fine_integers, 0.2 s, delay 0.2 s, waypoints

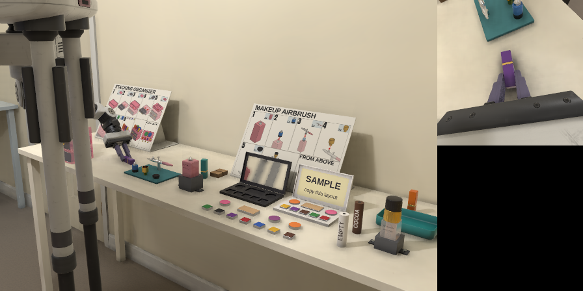R 659 -206 817, -59 -41 -70, -57 82 0, 20. Base. Camera -1147 -452 1364, 96 -8 -27, -8 -100 1
65938,-20606,81732,7079,-22560,2998,2010,0,0,0

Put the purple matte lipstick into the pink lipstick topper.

65938,-20606,85732,6983,-22467,2899,5,-2,-15,2
